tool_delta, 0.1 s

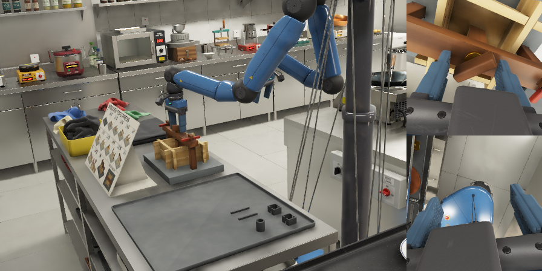R 244 519 2119, -20 97 15, 60 0 80, 94. L -145 543 1803, 0 100 0, 59 0 -81, 63. Base. Camera 719, -2 31 95, 100 7 0

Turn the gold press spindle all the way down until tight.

R500500500 L500500500500499446500 B500500500
